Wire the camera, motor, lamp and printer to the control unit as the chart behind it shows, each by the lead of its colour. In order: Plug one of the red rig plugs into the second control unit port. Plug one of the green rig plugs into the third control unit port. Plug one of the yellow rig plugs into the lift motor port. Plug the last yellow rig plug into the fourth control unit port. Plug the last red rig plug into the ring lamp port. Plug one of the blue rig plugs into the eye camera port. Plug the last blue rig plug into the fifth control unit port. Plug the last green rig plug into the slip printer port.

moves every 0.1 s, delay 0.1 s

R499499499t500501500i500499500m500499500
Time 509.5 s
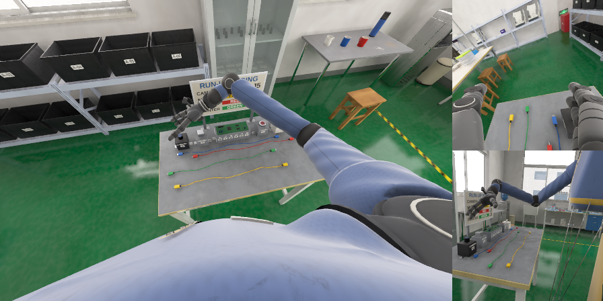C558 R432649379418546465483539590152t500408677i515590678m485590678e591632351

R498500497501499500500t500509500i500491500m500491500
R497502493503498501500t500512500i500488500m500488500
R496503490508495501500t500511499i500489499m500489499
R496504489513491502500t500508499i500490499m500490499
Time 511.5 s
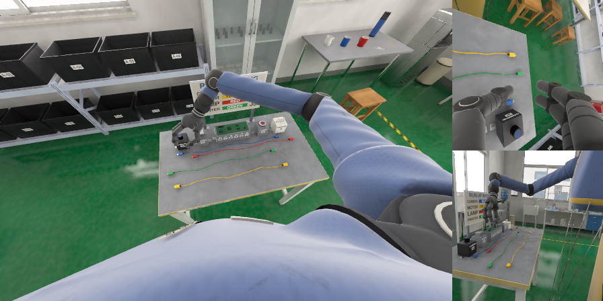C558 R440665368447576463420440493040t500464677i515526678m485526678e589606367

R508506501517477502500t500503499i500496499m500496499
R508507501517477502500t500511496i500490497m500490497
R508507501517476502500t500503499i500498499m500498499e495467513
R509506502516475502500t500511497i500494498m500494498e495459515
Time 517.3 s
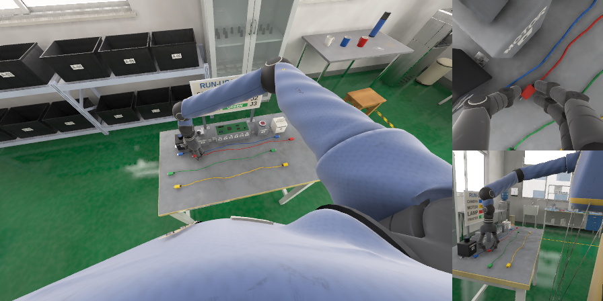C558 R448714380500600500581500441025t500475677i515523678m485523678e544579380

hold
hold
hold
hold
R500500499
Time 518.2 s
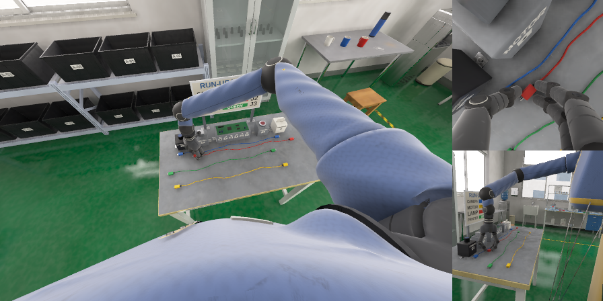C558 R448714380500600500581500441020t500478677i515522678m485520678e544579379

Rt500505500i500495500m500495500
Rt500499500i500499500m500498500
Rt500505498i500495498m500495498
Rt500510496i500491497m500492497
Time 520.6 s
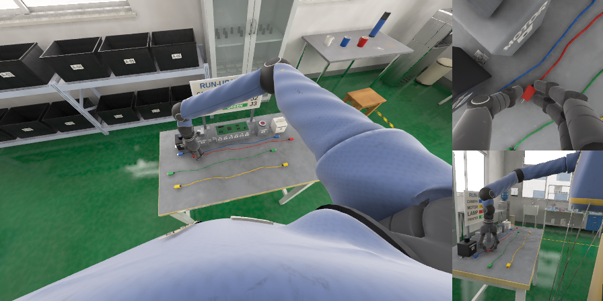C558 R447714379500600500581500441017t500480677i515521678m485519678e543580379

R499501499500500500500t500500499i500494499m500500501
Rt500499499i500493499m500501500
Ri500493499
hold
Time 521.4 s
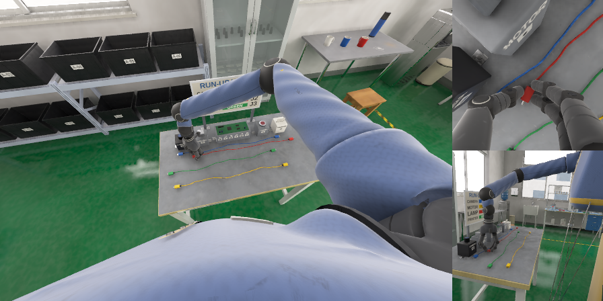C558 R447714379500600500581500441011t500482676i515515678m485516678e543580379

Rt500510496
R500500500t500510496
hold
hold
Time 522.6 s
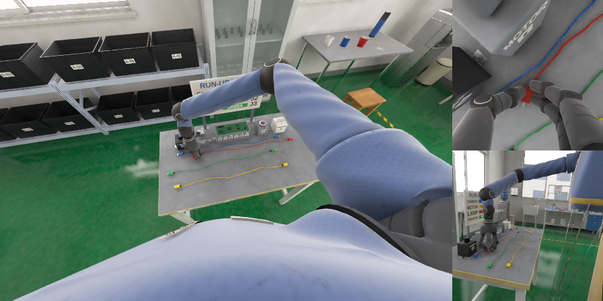C558 R447715379500600500581500441007t500485676i515512677m485516678e543580379

hold
hold
Rt500508497
Rt500510496i500494497m500490496
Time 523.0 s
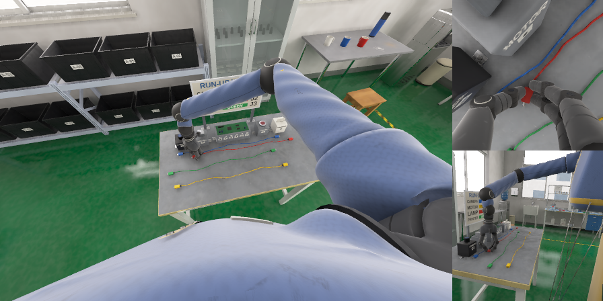C558 R447715379500600500581500441007t500485676i515512677m485516678e543580379

Rt500508497i500496498m500492497
R499499499t500500499i500502500m500498498
R499498499t500493501i500509501m500505500
R499497499t500491501i500510501m500507500
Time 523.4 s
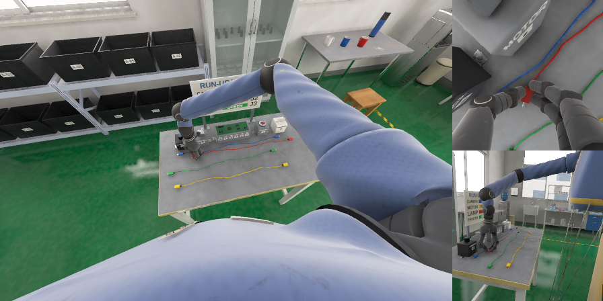C558 R447715379500600500581500441007t500485676i515512677m485516678e543580379

R499498498t500492501i500511501m500507500
R498499497t500496500m500503500
R497501497t500499500i500502500
R498502498i500499500
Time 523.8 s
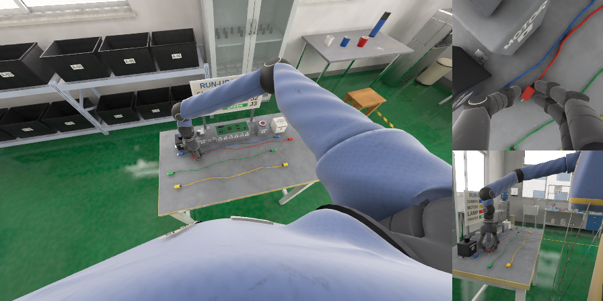C558 R447714379500600500581500441024t500476677i515522678m485522678e543580379

R499502499
hold
hold
Rt500504500i500496500m500495500
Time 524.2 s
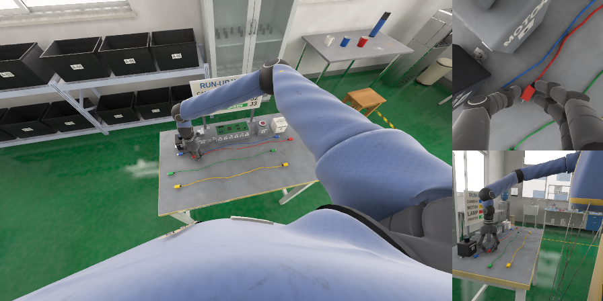C558 R447715378500600500581500441025t500476676i515523678m485523678e543580379

hold
Rt500505500i500496500m500495500
Rt500505500i500495500m500495500
Rm500495500
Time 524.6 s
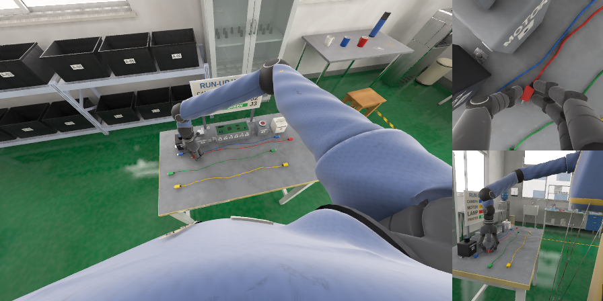C558 R447715378500600500581500441017t500479676i515520678m485518678e543580379

Rt500500501i500501500m500495500
Rt500503499i500497499m500497499
Rt500508497i500493498m500494498
Rt500513495i500490497m500491496
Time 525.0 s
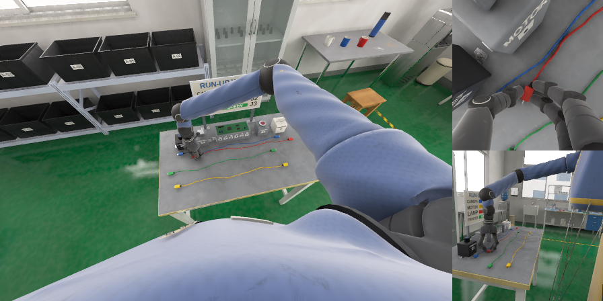C558 R447715378500600500581500441014t500481677i515518678m485515679e543580379

Rt500513495i500490497
Ri500491497
hold
hold
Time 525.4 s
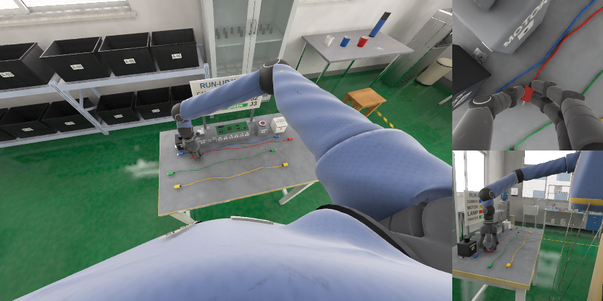C558 R447715378500600500581500441011t500483676i515516678m485515678e543580379

R499495499t500511496i500492497
R500490498t500510496i500493497m500492497
R501481497501503501500t500508497i500495498m500492497
R502473496503506502500m500492497
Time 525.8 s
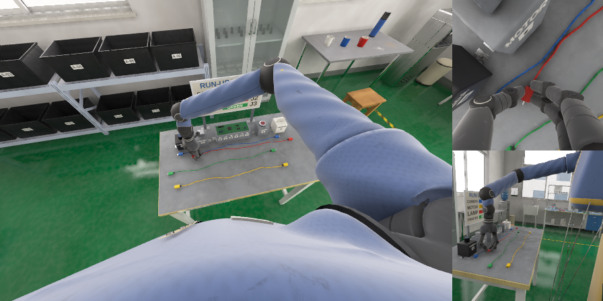C558 R447713378500600500581500441009t500484676i515514677m485516678e543579379

R506471496505512505500i500497499m500493497
R513474497508519508500t500507497
R519481499509524510500
R524489500508525511500t500506498
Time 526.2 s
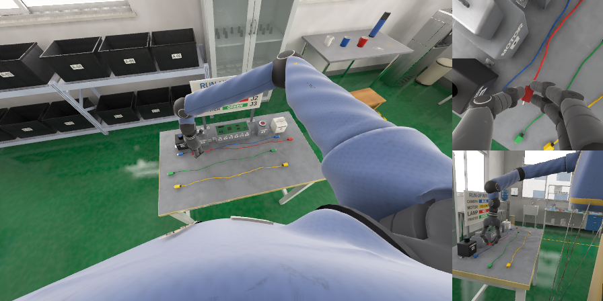C558 R450702377493599509568511427009t500484676i515514677m485516678e555575381

R527495501508525512500m500493498
R527498502507526512500e549513492
R528500502504527511500e545514490
R529500503502527510500e545514489
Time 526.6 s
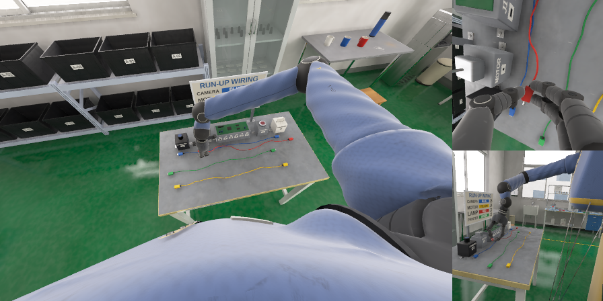C558 R461698379482595526531530410009t500483676i515514677m485516679e576579379

R530499504499527509500e540512488
R530500504496528508500e535511488
R530499504494528506500e530507490
R529499504492527505500e525503491
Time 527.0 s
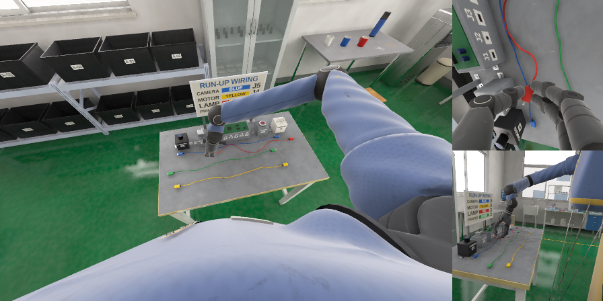C558 R475698381481593532486530406009t500484676i515514677m485516679e592584374

R528499505489527502500
R526499505487526500500
R525499505486525498500
R525498506486525497500e505494500
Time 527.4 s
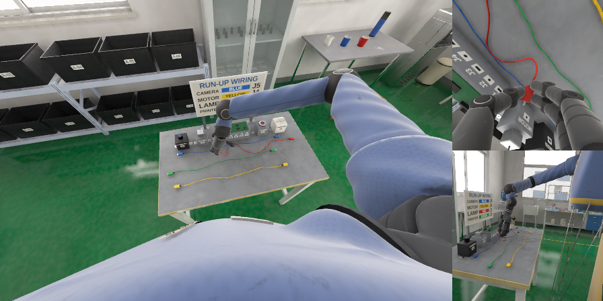C558 R488699383488596524447514416009t500484676i515514677m485516679e601585371

R524499506487523497500e501482504
R520502508488520496500e499482505
R513508513490516496500e494493504
R506512518493512497500e488496505
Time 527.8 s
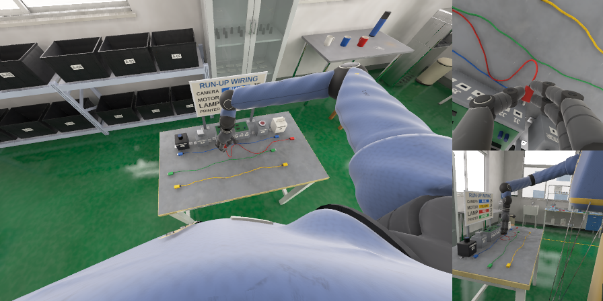C558 R499700386497600507421502439009t500484676i515514677m485516679e602580372

R500511519496506498500e486490507
R496506517e488491506
R496501512501500500500e493497503
R498499507
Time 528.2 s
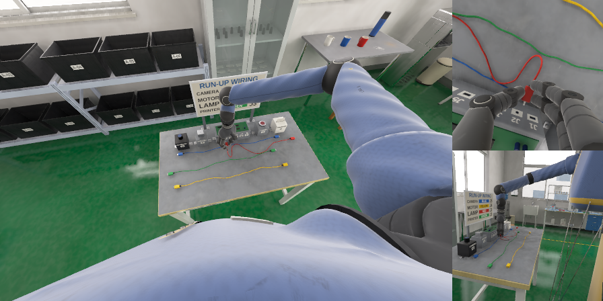C558 R500705394500600499415500448009t500484676i515514677m485516679e597576374

R498499504
R498499503
hold
hold
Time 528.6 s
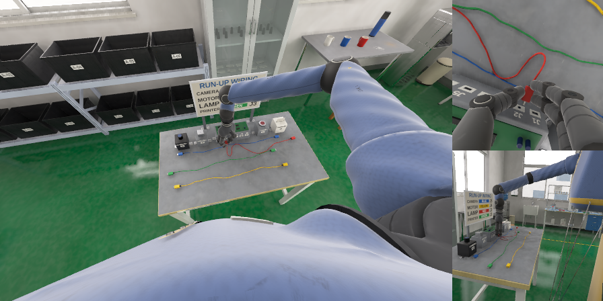C558 R500705397500600500415500448009t500484676i515514677m485516679e596576375

hold
R499498499
hold
hold
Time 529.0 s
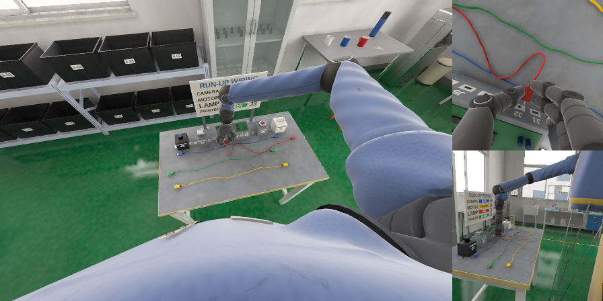C558 R500705397500600500415500448009t500484676i515514677m485516679e596576375

hold
hold
R500499499500502500500
R501499499500505500500
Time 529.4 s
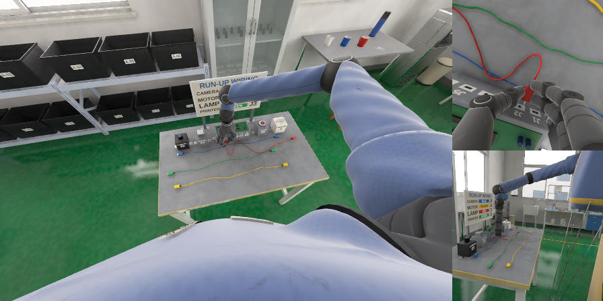C558 R500705397500600500415500448009t500484676i515514677m485516679e596576375

R501499499500506500500
R500499499500505500500
R500498499500504499500
R500498499
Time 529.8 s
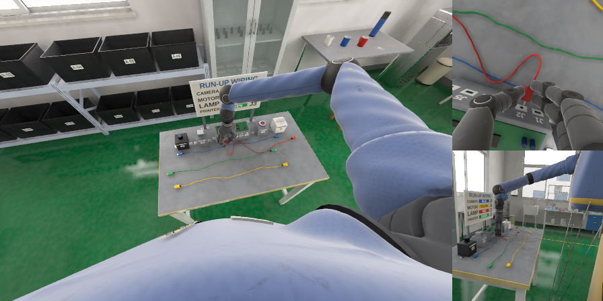C558 R500705397500600500411500455009t500484676i515514677m485516679e596577374

R500499499500501500500
hold
hold
hold
